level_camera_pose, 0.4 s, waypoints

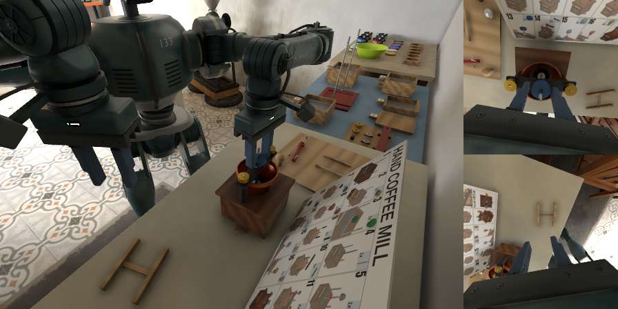R -181 241 255, -1 100 0, -100 -1 9, 40. L 55 325 406, 0 100 1, -69 1 -73, 43. Base. Camera 512, -1 62 79, 100 2 0
R455560314499600500400499509040 L514581352500600501431501427043 B500500500

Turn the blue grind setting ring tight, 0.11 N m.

L514581352500600501519501402043
